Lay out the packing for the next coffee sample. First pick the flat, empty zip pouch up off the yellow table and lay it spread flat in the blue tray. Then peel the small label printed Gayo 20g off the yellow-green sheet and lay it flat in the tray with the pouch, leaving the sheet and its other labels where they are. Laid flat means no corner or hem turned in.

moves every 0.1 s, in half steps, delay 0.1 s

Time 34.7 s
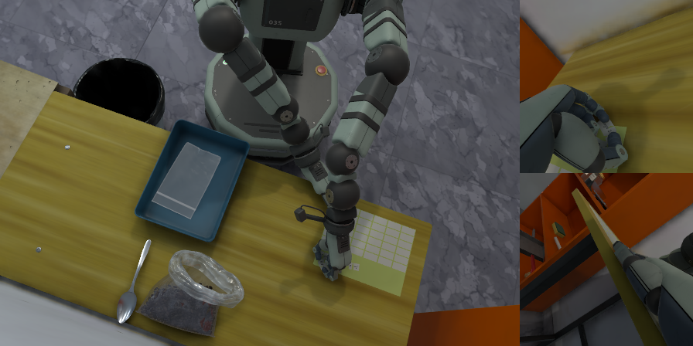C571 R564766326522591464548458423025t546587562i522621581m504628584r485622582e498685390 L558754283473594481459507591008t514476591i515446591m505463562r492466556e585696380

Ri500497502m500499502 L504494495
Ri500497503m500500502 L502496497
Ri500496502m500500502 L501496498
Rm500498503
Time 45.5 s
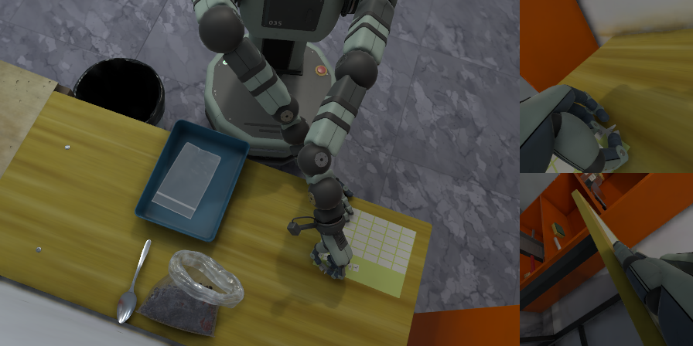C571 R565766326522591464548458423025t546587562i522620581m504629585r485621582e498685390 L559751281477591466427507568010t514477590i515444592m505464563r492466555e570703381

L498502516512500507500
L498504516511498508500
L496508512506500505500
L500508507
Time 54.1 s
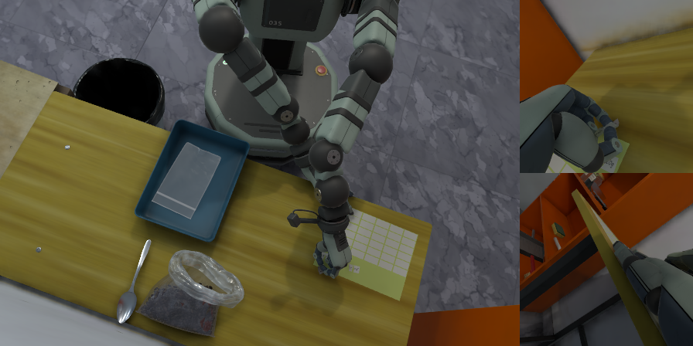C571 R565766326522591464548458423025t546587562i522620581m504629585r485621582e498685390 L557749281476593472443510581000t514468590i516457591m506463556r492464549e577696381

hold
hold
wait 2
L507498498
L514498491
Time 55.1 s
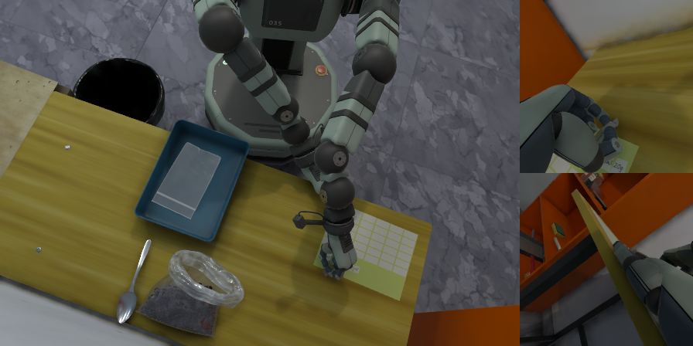C571 R565766326522591464548458423025t546587562i522620581m504629585r485621582e498685390 L561749280476593472443510581000t514468590i516457591m506463556r492464549e578697380

L511508496
L506506499
L502502501
hold
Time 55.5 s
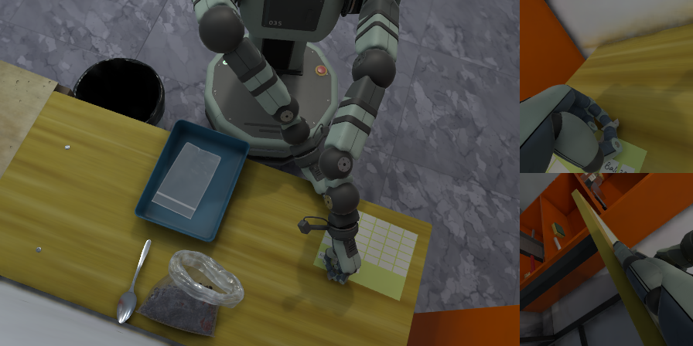C571 R565766326522591464548458423025t546587562i522620581m504629585r485621582e498685390 L563751278476593472443510581000t514468590i516457591m506463556r492464549e579700379

hold
hold
L495500504496500499500
L488502503492500497500
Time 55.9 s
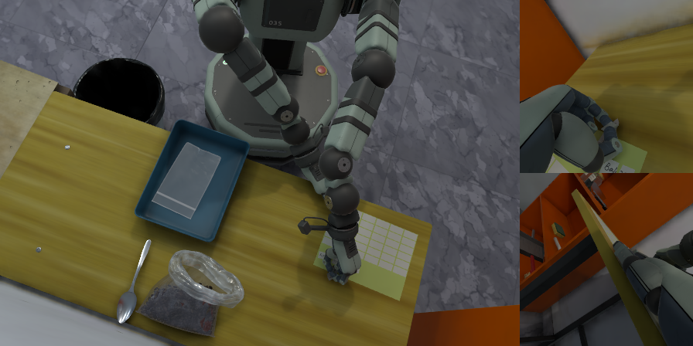C571 R565766326522591464548458423025t546587562i522620581m504629585r485621582e498685390 L563752278476593471443510581000t514468590i516457591m506463556r492464549e578700379

L484502505
L484502508
L486500512
L486498515
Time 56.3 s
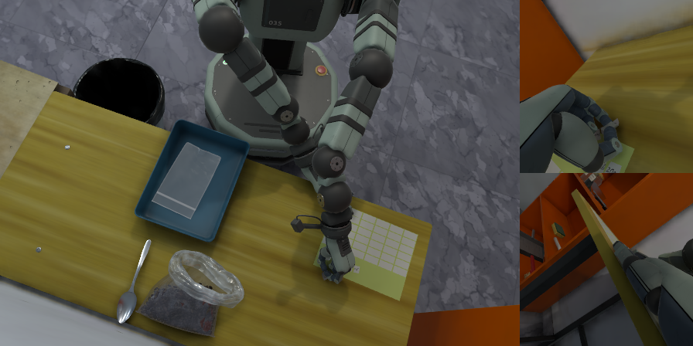C571 R565766326522591464548458423025t546587562i522620581m504629585r485621582e498685390 L560752278478592469443514581000t514468590i516457591m506463556r492464549e577700380

L490496517
L492498517
hold
hold
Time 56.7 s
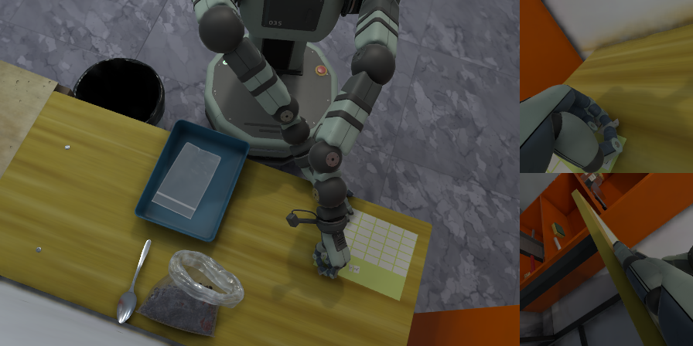C571 R565766326522591464548458423025t546587562i522620581m504629585r485621582e498685390 L558752281478592469443514581000t514468590i516457591m506463556r492464549e578697380

hold
hold
Re477518488 L499498504
Re458534479
Re451542476
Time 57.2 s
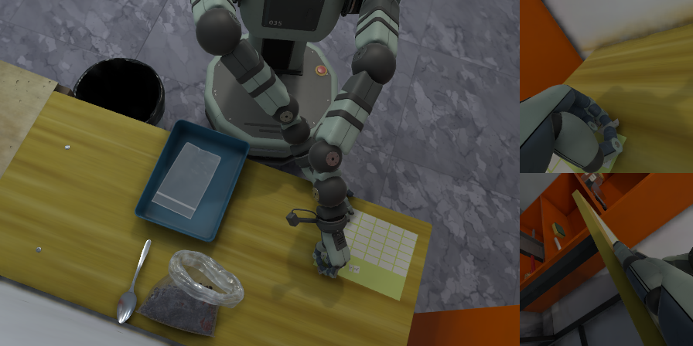C571 R565766326522591464548458423025t546587562i522620581m504629585r485621582e496686389 L558752281478592469443514581000t514468590i516457591m506463556r492464549e578697380

Re454546478
R497496500e457548481
R494486505e462528491
R488468513e470496503
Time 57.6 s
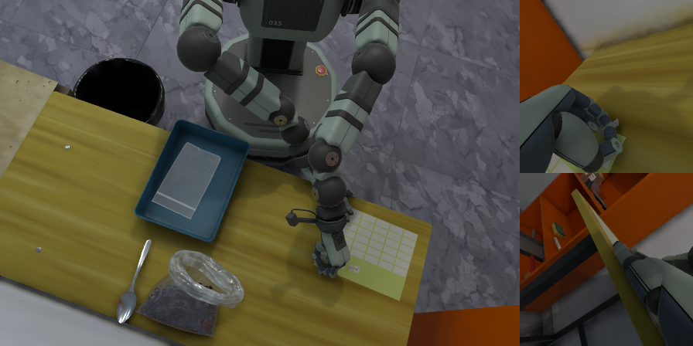C571 R564766326522591464548458423025t546587562i523620581m504629585r485621582e486695385 L558752281478592469443514581000t514468590i516457591m506463556r492464549e578697381

R469460534500498500500 L502498504
R447460558500494500500
R430458567500494500500 L500498503
R424454565500494500500
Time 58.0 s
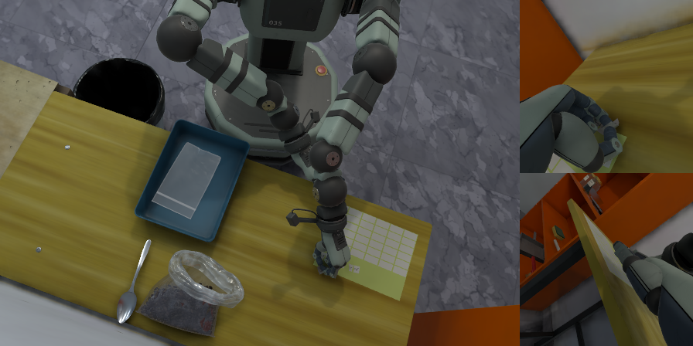C571 R556758335523591465550458424025t546587562i523620581m504629585r485621582e476690388 L558752281478592469443514581000t514468590i516457591m506463556r492464549e578696381

R424442545500488500500
R423430520500480500500e393486560
R425422497500476500500
R429420482498474499500
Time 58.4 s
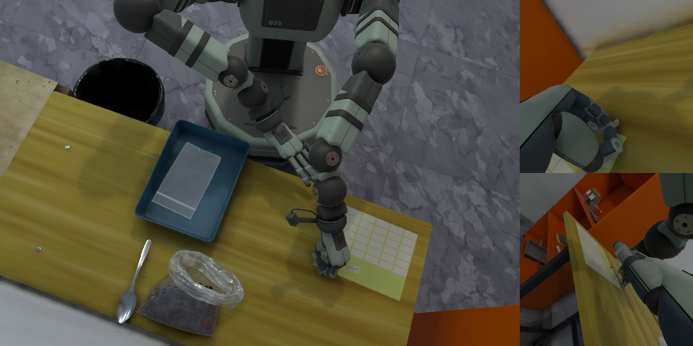C571 R540746342527590467557457430025t546587562i523620581m504629585r485621582e456683399 L558752281478592469443514581000t514468590i516457591m506463556r492464549e578697380

R452440481498482499500 Le504512495
R479472492500492500500
Le505516494
R487488488500494500500 L492498504498504499500
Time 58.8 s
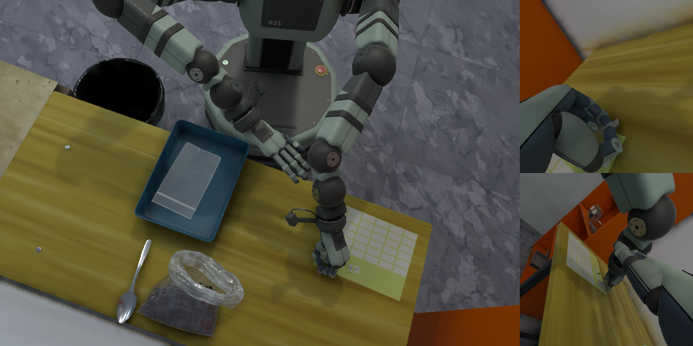C571 R532736339531590470564456437025t546587562i523620581m504629585r485621582e444683407 L558752281478592469443514581000t514468590i516457591m506463556r492464549e578697380

R457468463500482500500 L473498510501508496500
R434462441500472500500 L454498515500512493500
R428476426500468500500 L447498521500516493500
R439492427500472500500 L448500523500518493500
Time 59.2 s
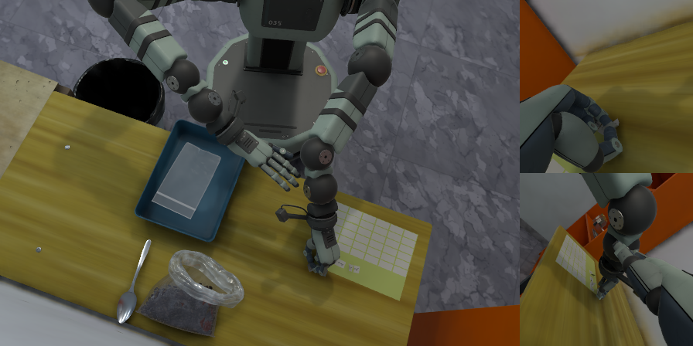C571 R522730330535590474573456447025t546587562i523620581m504629585r485621582e442685408 L551752283479593470449515585000t514468590i516457591m506463556r492464549e576698380

R457498443500478500500 L450500527502518491500
R475498466500486500500 L457498535502518491500
R490496487 L467498545500520493500
L486498552500518493500
